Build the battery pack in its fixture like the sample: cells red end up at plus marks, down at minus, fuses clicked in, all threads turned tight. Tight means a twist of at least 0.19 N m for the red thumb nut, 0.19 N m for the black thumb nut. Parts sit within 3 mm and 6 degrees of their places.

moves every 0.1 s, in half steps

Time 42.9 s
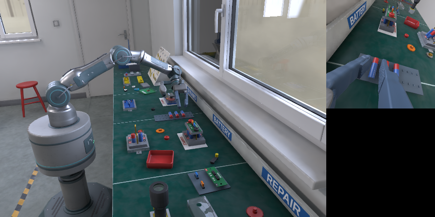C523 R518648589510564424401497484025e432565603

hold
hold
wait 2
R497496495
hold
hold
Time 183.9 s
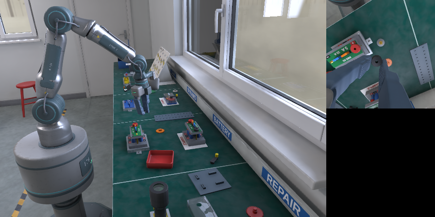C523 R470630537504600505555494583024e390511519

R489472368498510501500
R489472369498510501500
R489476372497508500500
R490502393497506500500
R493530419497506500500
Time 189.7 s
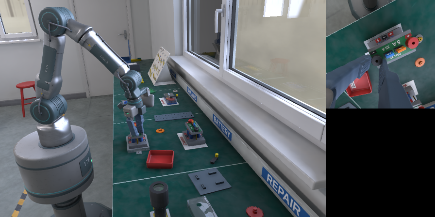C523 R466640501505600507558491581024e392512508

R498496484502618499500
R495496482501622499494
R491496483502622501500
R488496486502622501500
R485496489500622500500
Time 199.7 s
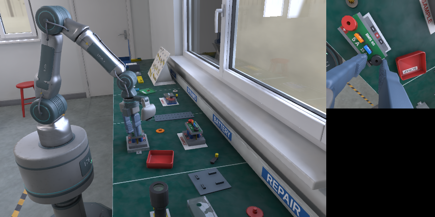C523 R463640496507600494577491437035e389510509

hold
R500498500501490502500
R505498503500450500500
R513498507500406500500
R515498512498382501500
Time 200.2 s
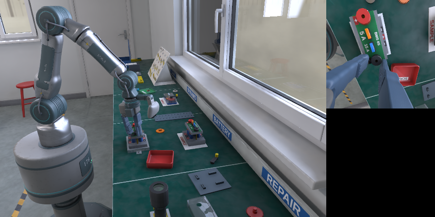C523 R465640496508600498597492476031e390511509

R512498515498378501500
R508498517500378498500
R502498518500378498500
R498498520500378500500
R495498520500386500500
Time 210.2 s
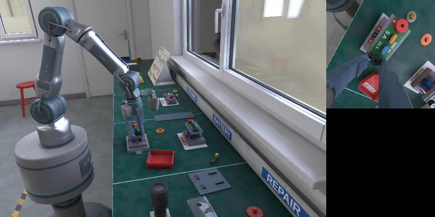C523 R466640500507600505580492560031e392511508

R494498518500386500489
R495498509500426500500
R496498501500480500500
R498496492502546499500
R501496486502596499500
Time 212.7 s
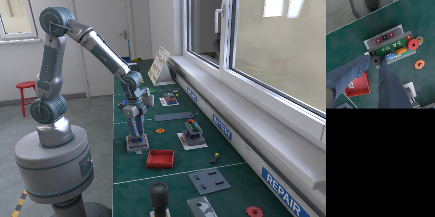C523 R466640502504600507547492588025e393512508

R500498491502546499500
R499496487502596499500
R497496482500618500500
R495496482500622500494
R491496483500622500500
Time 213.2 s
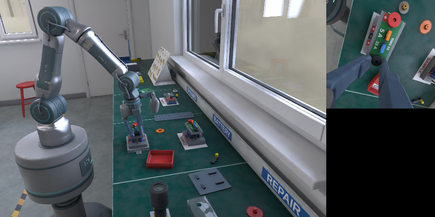C523 R465640498508600502598491518024e391511508

R488496486500622500500
R485496489500622500500
R483496493502614500510
R488496496502572499507
R494496499500528500500
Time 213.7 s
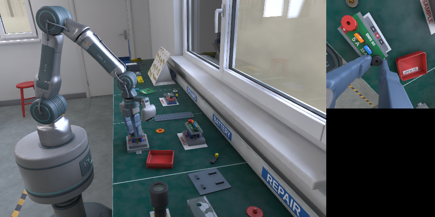C523 R463640496507600495577491436030e389511509

hold
R498498501500492500500
R505498503500450500500
R514498507498404501500
R515498512498382501500
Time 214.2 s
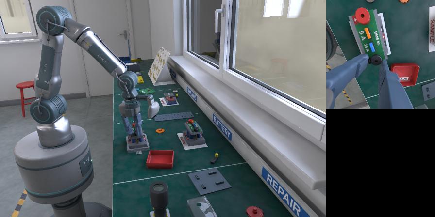C523 R464640496508600497594491466032e390511509

R512498515500378500500
R506498517500378500500
R504498518500378500500
R500498521500378500500
R496498519500386500500
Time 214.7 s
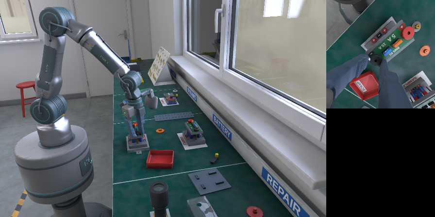C523 R466640501505600506565492576032e393512508

R495498511500426500500
hold
hold
hold
R497498499500500500489
R496498497500508500500
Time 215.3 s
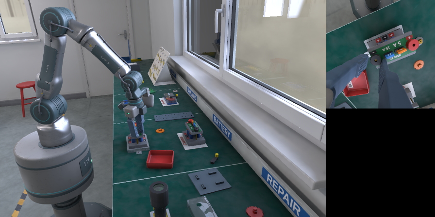C523 R466640502504600507547492588032e393512508

R497498490502550499500
R500496484501594497500
R497496482500618500500
R495496485500622500500
R490496485500622500494
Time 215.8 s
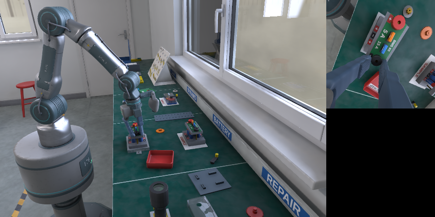C523 R466640498508600503595491529025e391511508

R487496488500622500500
R485496489500622500500
R483496493502614500510
R488496496502572499506
R494496499500528500500
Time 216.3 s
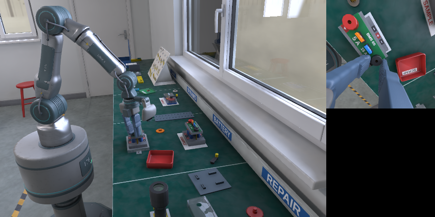C523 R463640496507600495578491438034e389511509

hold
R498498501498492501500
R505498503498450501500
R514498507500404500500
R515498512500382500500
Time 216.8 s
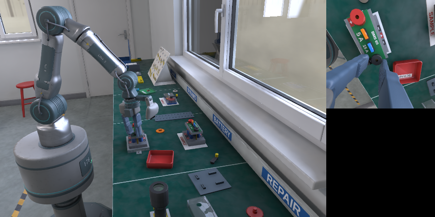C523 R464640496508600497593491465031e390511509

R512498515500378500500
R506498517500378500500
R504498518500378500500
R500498521500378500500
R495498520500386500489
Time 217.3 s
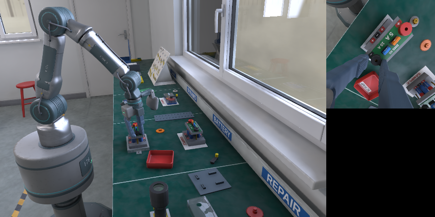C523 R466640501506600506573492568031e393512508

R493498510500426500500
R494498499500480500500
R499498489500546500500
R501496486502596499500
R497496482502618499500
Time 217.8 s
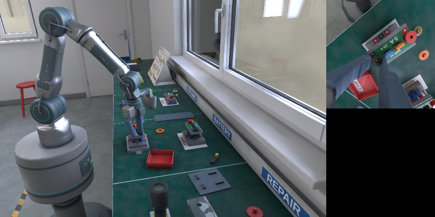C523 R466640500506600506574491567025e392512508

R495496482500622500494
R491496483500622500500
R488496486500622500500
R485496489500622500500
R483496493500614500510
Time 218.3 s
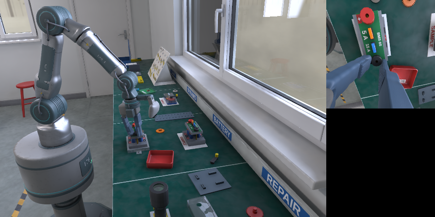C523 R464640496509600498596491474025e390511509

R488496496500572500506
R494496499501528502500
hold
hold
hold
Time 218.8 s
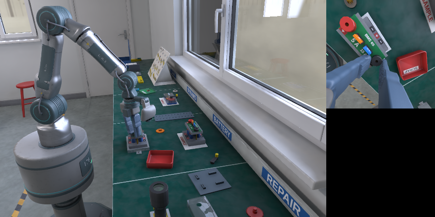C523 R463640496506600494576491436026e390511509

hold
hold
R498498501500492500500
R505498503500450500500
R513498507500406500500
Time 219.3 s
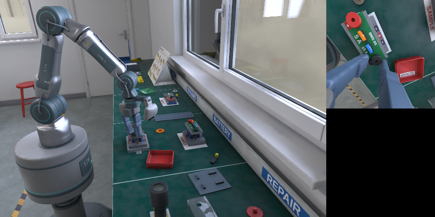C523 R463640496507600495585492447031e390511509

R515498512499382498500
R512498515499378498500
R506498517500378500500
R504498518500378500500
R500498521498378499500
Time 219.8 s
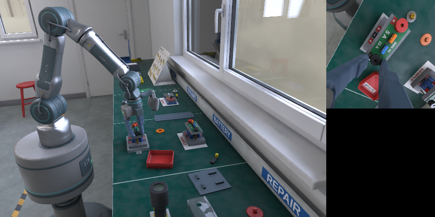C523 R466640500507600505580491560031e392512508

R493498519498386499489
R493498510500426500500
R494498499501480502500
R500498491502546499500
R503496485500596500500
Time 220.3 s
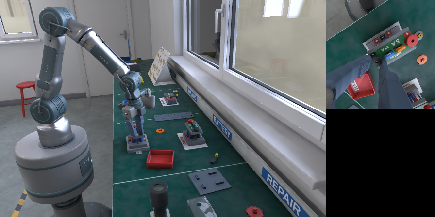C523 R466641501506600507566491575024e393512508

R500496483500618500494
R495496482500622500500
R491496483500622500500
R488496484500622500500
R485496487500622500500
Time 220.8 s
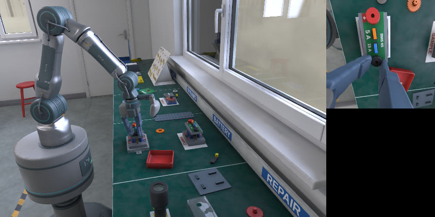C523 R465641497508600499598491485024e390511509

R482496491500614500510
R487496494500572500507
R493496497500528500500
hold
R498498501500492500500
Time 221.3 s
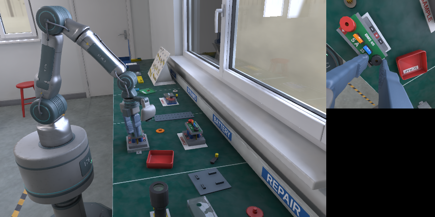C523 R463640495507600494576491436031e389511509

R506498508500456500500
R514498514500418500500
R514498517498400501500
R509498516498396501500
R503496514500396500500
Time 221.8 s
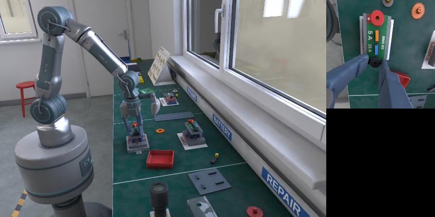C523 R466640499508600500599492507031e391511509

R500496514500396500500
R498498514500396500500
R494498515500404500500
R495498509500438500500
hold
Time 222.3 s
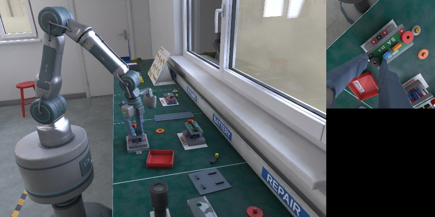C523 R465640502506600506569492572031e392511509

hold
hold
R496498498500500500481
R494498497500504500500
R497498494500528500500
R500498494501554499500
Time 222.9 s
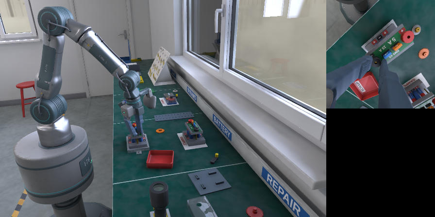C523 R465639501506600505573492567014e391511509

R500506494501566499500
R499502492501568498500
R498502492500570500500
R497502492500570500500
R496502493500570498500
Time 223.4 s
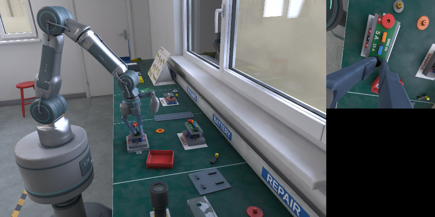C523 R465640499508600501598492519012e390511509

R495502493500570498500
R494502494500570500500
R493502495500564500519
R495502495500542500500
hold
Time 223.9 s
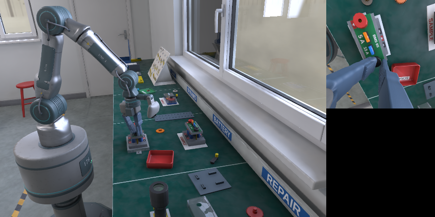C523 R465640497508600496591491459013e390511509

hold
hold
hold
R501498502499492498500
R503496507499454498500
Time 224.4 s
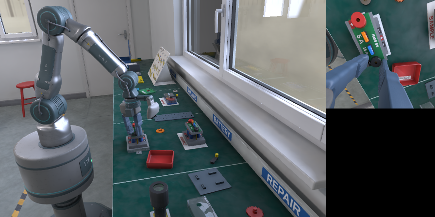C523 R464640497508600496591491460031e390511509

R507496510500412500500
R506496513500390500500
R502498516500384500500
R498498518500384500500
R495498515500392500481
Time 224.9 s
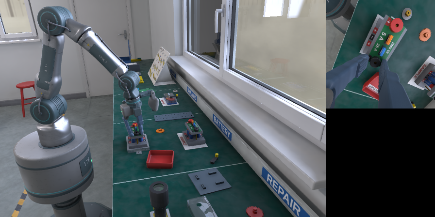C523 R465640501507600504587491549031e391511509

R494498506500432500500
R494498500500480500500
R496498496500524500500
R500500494500554500500
R498502493501568499500
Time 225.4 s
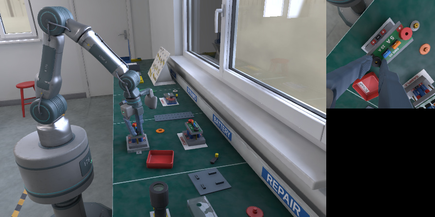C523 R465640501506600504580492559022e391511509

R499502492501570498500
R498502492501570498500
R497502492501572498500
R496502493501572496500
R495502493501568496500
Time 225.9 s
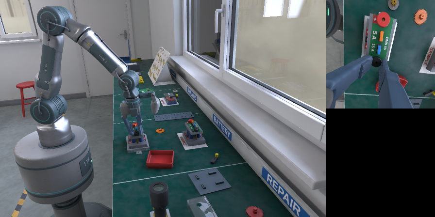C523 R465640499507600501599493507022e390511509

R496502496500554498500
R496502496500538498500
R498502498500528498500
R499498502500492500500
hold
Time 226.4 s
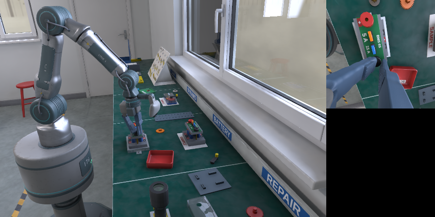C523 R465640498507600499597493477012e390511509

hold
hold
hold
R498486500
R498476500500500500521
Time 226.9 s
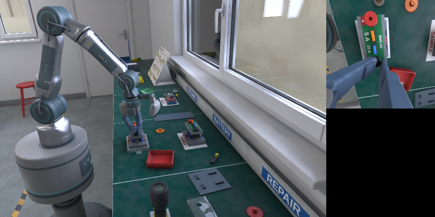C523 R465639498507600499598493481012e390511509

R498476500
R500488498
R501492494500500498500
R502490487497500496500
hold
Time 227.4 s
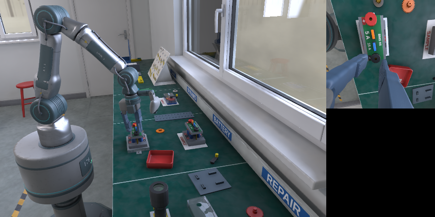C523 R465636497508600498598491481033e387510509

hold
hold
R498502500
R498506500
R498510500
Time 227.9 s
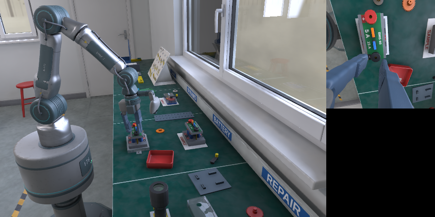C523 R465636496509600498598491481033e387510509

R498512502
R498514502
R498514500
R498510500
R498506502500494500497
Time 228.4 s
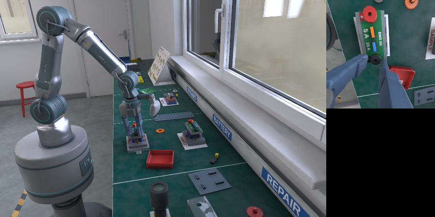C523 R465640496509600498598491481033e390511509

R500502510500462500497
R501500518500428500500
R502498520500412500500
R501498518500408500500
R497498514500408500500
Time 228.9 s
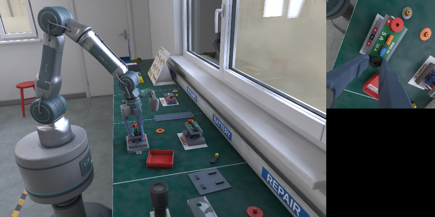C523 R466641501508600504588491547030e391511509

R495498511500414500500
R496496507500446500500
R497498503500478500500
hold
hold
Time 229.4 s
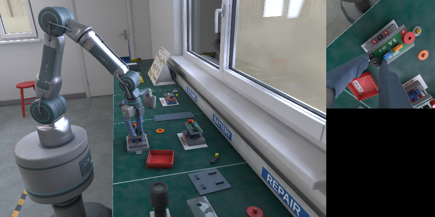C523 R465641502506600506567491573030e392511508

R497498500500502500482
R496498498500506500500
R497498494501528499500
R499498493501554499500
R500496492500568500500
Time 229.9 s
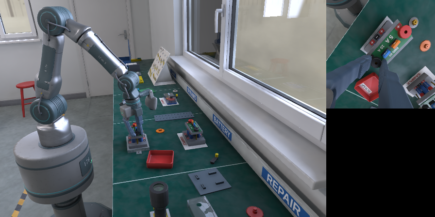C523 R465641500508600505584491553024e391511508

R499496492500566500500
R498496495500550500500
R497498501500492500500
hold
hold
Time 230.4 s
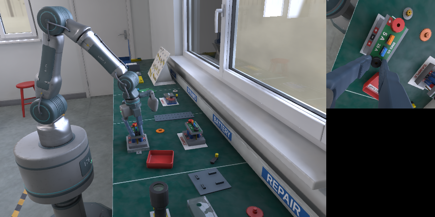C523 R465641500509600504591491540024e391511509

hold
hold
R498498499500510500500
R496498498500522500500
R497498497500530500500
R497498497500530500500
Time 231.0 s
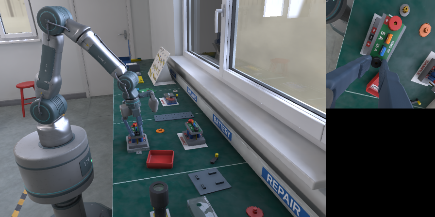C523 R465641499509600502595491530024e390511509

R498498501500494500500
hold
hold
hold
hold
R497498501500498500510
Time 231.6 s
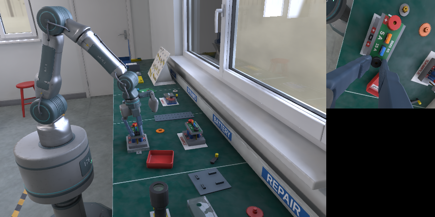C523 R465641500509600503594490532024e390511509

R497498501500498500509
hold
hold
hold
hold
R499478502
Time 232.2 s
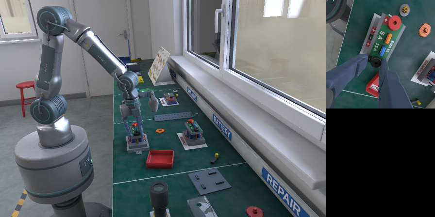C523 R465641500509600503594490532033e390511509

R499458504
R497444516500492500500
R492446535500482500500
R484464569499464502500
R475486598499448502500
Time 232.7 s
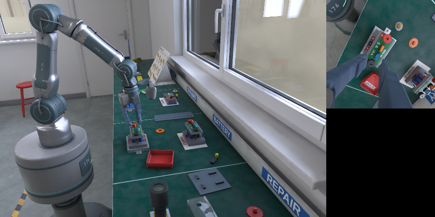C523 R463629510508600504586491549033e382508512

R474500606499444502500
R477504595502450501500
R484518562503468500500
R491530527503486500500
R497522506
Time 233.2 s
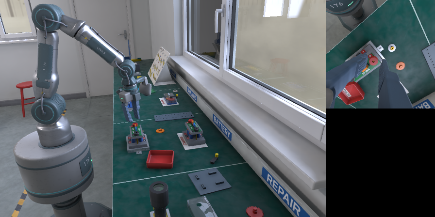C523 R459634526506600506568492573033e381508516

hold
hold
R497498500
hold
R497504497
